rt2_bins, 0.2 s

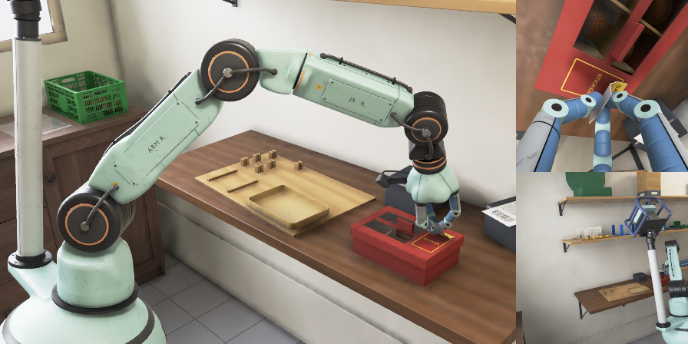R 477 -408 103, 27 1 -96, 96 -1 27, 0, tips 0 -8 146, 6 4 146, -6 4 146. Base. Camera -412 -925 675, 59 70 -41, 75 -66 -5

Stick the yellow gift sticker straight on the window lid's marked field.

0 127 128 128 128 128 128 255 128 128 128 128 128 128 128 128 128 128 128 128
